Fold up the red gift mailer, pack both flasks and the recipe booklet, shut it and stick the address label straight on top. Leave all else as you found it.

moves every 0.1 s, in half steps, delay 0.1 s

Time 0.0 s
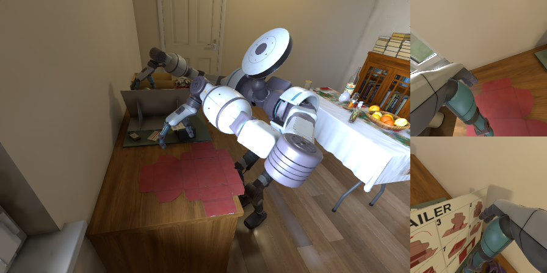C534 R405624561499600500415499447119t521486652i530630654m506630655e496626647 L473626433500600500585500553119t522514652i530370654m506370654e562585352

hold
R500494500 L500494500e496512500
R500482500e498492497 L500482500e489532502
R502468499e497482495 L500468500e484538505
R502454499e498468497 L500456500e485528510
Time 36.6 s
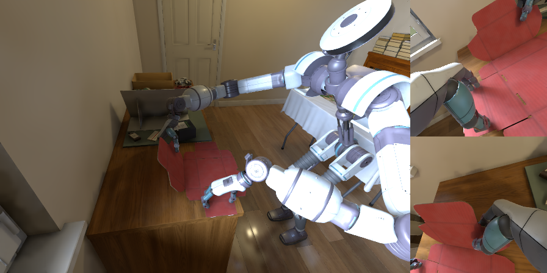C534 R463658451546561435416553489009t521542653i530569655m506573655e545616567 L521674387496600509599502514085t521495653i529389654m506389654e646625321

Rt500505500i500499500m500494500
Rt500505500i500501499m500494500 Lt499504501
Rt500503499i500495498m500499499 Lm500487502
Rt501514495i499486495m500496497
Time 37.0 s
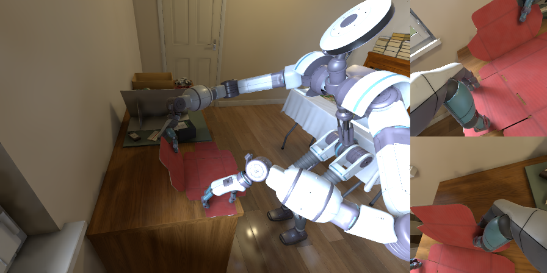C534 R463658451546561435416553489001t522546654i530567655m506568655e545616567 L521674387497600509599502514085t521494653i529389654m506389654e646625321

Rt503524490i499479492m500493495
Rt503529487i499478490m501491495
hold
Rt503529488i497479491
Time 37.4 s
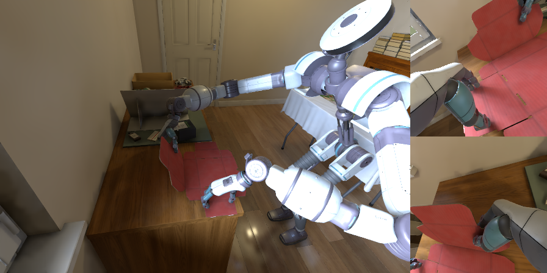C534 R463658451546561435416553490000t522548653i530564655m506566653e545616567 L521674387497600509599502514085t522494654i529389654m506389655e646625321

Rt504529488i500478491m500493497 Lt499505499m499488501
hold
Lm499489501
Lt499505499
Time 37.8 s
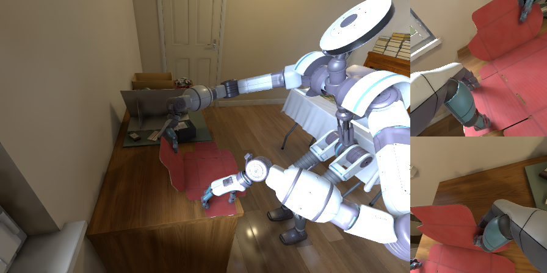C534 R463658451546561435416553490000t522547653i532563655m506565653e545616567 L521674387496600509599502514085t521495653i529389654m506389654e646625321

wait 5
R497506495
hold
hold
R508486497498500511500
R519466497497500521500t504530487i497479490m500495498
R529454501497500528500
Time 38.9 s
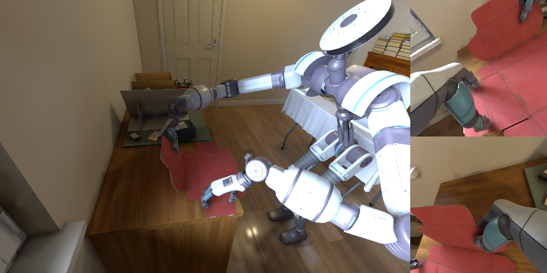C534 R465655451541563434412547490000t522547653i531563655m506565653e547615572 L521674387496600509599502514086t521495653i529389654m506389654e646625321

R532456501497498528500e520484558 Lm500489502
R535460503496498527500e522486557 Lt499504500
R538462504496500524500
R539466506495500522500
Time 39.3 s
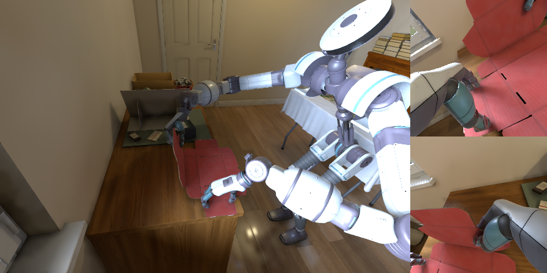C534 R472646451528569433405528489000t521547653i530563655m506566654e551613583 L521674387496600509599502514086t521495653i529389654m506389654e646625321

R542468506495498522500
R545472507496498524500
R548474508496500524500 Lm498490502
R550482508496500524500 Lt501503500
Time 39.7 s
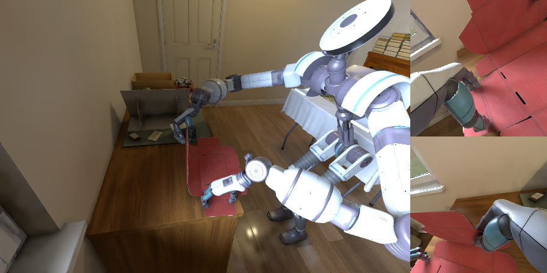C534 R482640453515571432401510488000t521546653i530563655m506566654e557614592 L521674387496599509599502513086t520495653i529389654m507389654e646625321

R553486509495498525500 Lm497490502
R555492508496498527500e539512542 Lt502503500
R556494507496498527500e539514539 Lt503502500
R557500504496498527500e541524535
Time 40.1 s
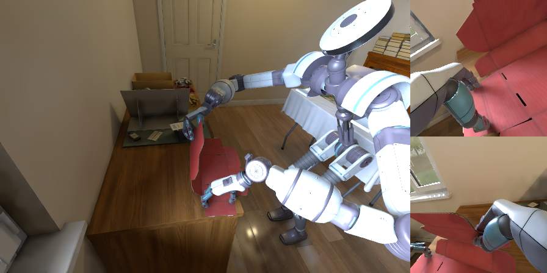C534 R493637454501571430401490488000t521546653i530563655m506567654e564617600 L521674387496600509599503513087t519496653i529389654m506388655e646625321

R555508505496498527500e547534532 Lt504502500m497492501
R555510505494498528500e549540528 Lt504501500
R555512505494498528500e552544526 Lt505501500
R555520505495500529500e556550521 Lm497494501
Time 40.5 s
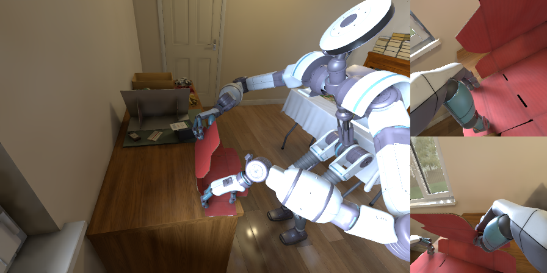C534 R504638456487568428406469488000t521546653i530563655m506567654e574625606 L521674387496600509599503513088t519496653i529389654m506386654e646625321

R554524503495500529500e561556518 Lt506500501m497495502
R554528503495498529500 Lm497496502
R553530504495498529500 Lt507499501m497497502
R550532504496498531500
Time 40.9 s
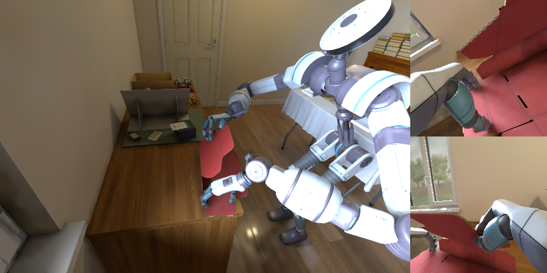C534 R515642457472561426415448489000t521546653i530563655m506567654e587637609 L521674387496600509599503512088t519496653i529389654m506386654e646625321

R545538504494500532500 Lm498498502
R543542504494500532500t506531487e594580495 Lt508498501
R543546504494498532500
R540546503494498532500 Lt508498501m497499502
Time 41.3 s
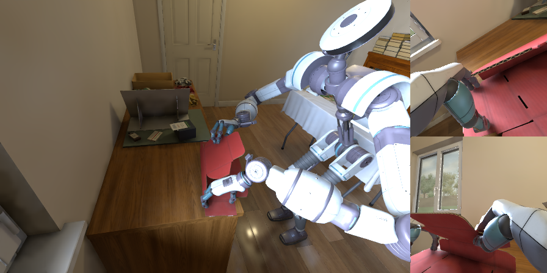C534 R524648458459551424430429491000t521546653i530563655m506567654e605652608 L521674387496600509599503512088t520496653i529389654m506387655e646625321

R535548503495500529500e619584467 Lt509497500
R521536503497500518500e578550477 Lm497500502
R506520501e532518491
R496510500e507502500 Lt507496500m497501501
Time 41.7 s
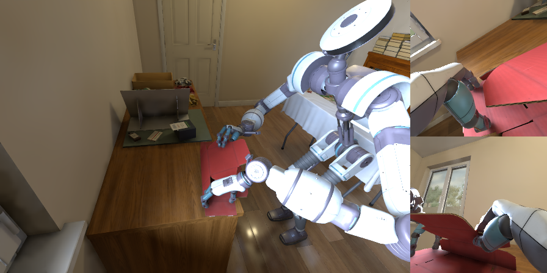C534 R529653459452542423441419492000t521546653i530563655m506567654e622664604 L521674387496600509599503512088t523496653i529389654m506386655e646625321

Re499498503 Lt506496501
Lm497502501
hold
R493504500501500494500 Lt505495501m498503501
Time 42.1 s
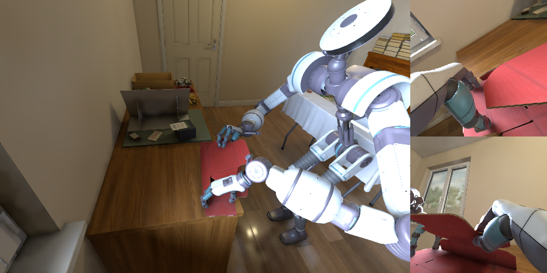C534 R529654459452542423441419492000t521546653i530563655m506567654e622664603 L521674387496600509599502512088t522496653i529389654m506387654e646625321

R483492499503500482500
R472478497504500469500 Lm498504501
R463470495506500461500
R463470495505500456500 Lt505494500m498505501
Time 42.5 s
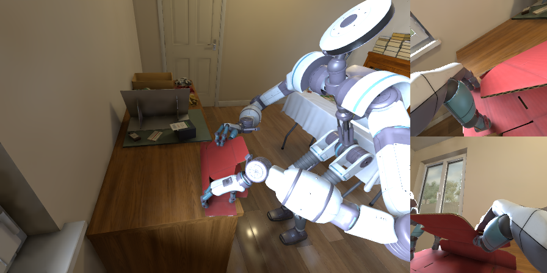C534 R525649458459550424429430492000t521546653i530563655m506567654e606653608 L521674387497600509599502512088t522497653i529389654m506387654e646625321

R459468495506502454500 Lm498505502
R455470496508502452500e398406508 Lt504493501
R451472493508500452500t507532486m501494498e404408502 Lm498506502
R449476495506500454500e414414496 Lt504492501
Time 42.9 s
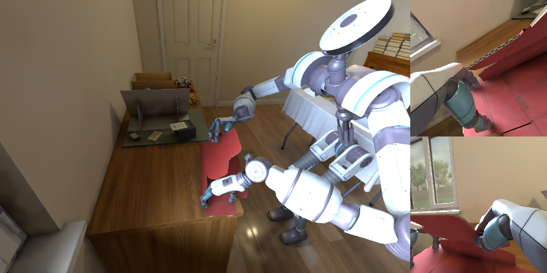C534 R518643458475563426411455491000t521546653i530563655m506567654e587636609 L521674387496600509599503512088t523496653i529389654m506387655e646625321

R446478494505502452500
R444480493506502454500 Lt503492500m498507501
R442484492506500454500
R441490493506498454500
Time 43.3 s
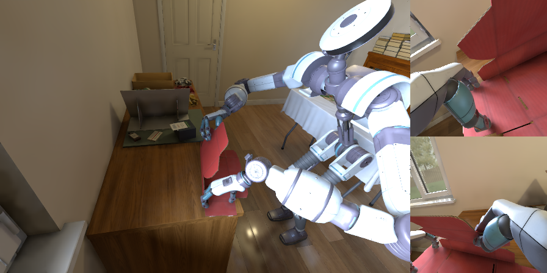C534 R508639457495570429402484492000t521546653i530562655m506568654e573623606 L521674387496600509599503512088t522496653i529389654m506387655e646625321

R438494492505498452500 Lt503491501m498508501
R436494493505498452500
R438500492506500454500e447462458 Lt503490501m498509501
R437504490506500454500
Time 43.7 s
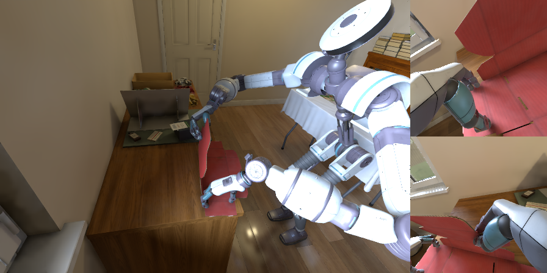C534 R497637456518570431402517492000t521546653i530563655m506568654e562615598 L521674387496600509599503512088t522496653i529389654m505387655e646625321

R435510491506500454500 Lt502490501m499509501
R435514491504500455500 Lt502490501m499510501
R436518493504500455500
R436522493504498455500
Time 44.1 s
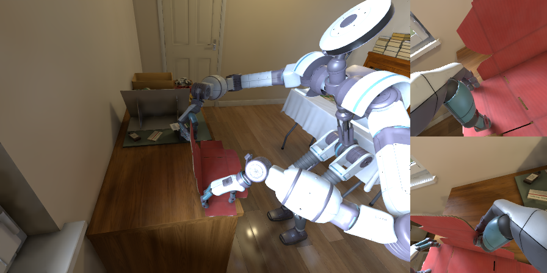C534 R485639455538563432412547493000t521546653i530563655m506568654e553613587 L521674387496600509599502512087t522496653i529389654m505387655e646625321

R452518492503498472500t504517494i499490496m500496499 Lt501490500m499511500
R481508496501500502500t499500500i500499500m500501500
R506500498499500524500t500499500i500501500e516498528 Lt501489500
R514496500498500534500
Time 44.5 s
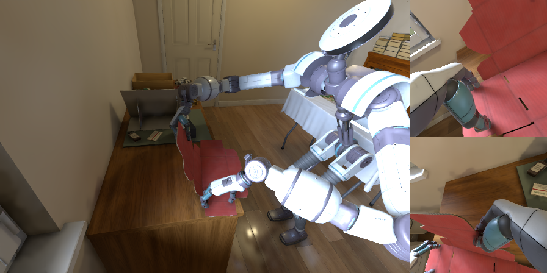C534 R480640454542561433414551493002t520544654i530564655m506568654e551612583 L521674387497600509599502513087t522496653i529389654m506388654e646625321

R513496499498500534500t501500500i500501500m500501500 Lt500488501m499511501
R511500498498500534500t501501499i500504500m500502500
R506500498498500527500t501498499i500507500m500505500
R503502498497500514500t501495499i500515498m500508500 Lt500490500
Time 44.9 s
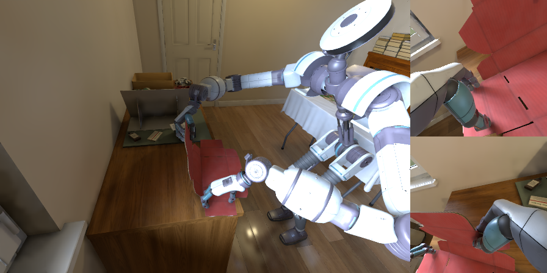C534 R483639454527569432405529492005t520542653i529564655m506571654e555613589 L521674387497600509599502513085t522494654i529389654m505389654e646625321

Rt501490499i500521498m500511500
Rt500490500i500518500m500512500 Lt499490500
R490494506504498500500t500490500i500513501m500512500
R485478524509498499500t500493500i500507501 Lt499491500
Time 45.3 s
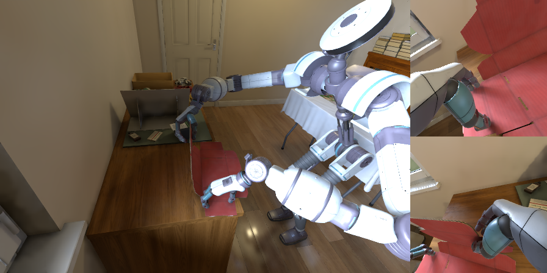C534 R483639455526569432404528492033t521531653i529585654m506585654e556613590 L521674387497600509599502513084t522494653i529389654m505389654e646625321

R478462540512496500500t500497500
R477460550514496500500e495456518 Lm500510500
R478464559517496501500
R480474572519494500500 Lt499492500
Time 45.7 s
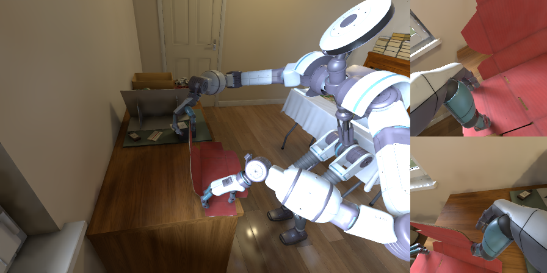C534 R479631466526575440404527492040t521528653i529589654m506589654e555605594 L521674387497600509599502513084t522494653i529389654m506389654e646625321

R492482576519494504500 Lt498492500
R508488576521496510500 Lm500509501
R540494562522498519500
R575500543522498531500e550472568
